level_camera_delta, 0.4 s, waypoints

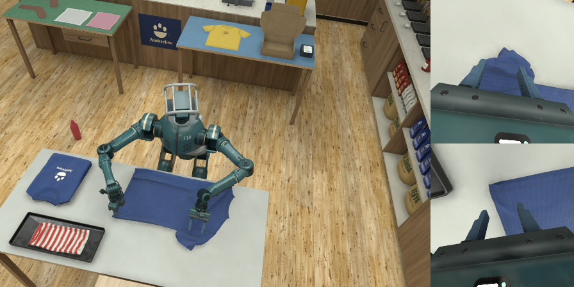R -436 1741 985, 0 100 0, 18 0 98, 55. L 19 1707 858, -15 81 -56, -97 -1 25, 60. Base. Camera 2618, 5 75 66, 100 -7 0

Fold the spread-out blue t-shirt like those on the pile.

R498504500 L497505493503499500500
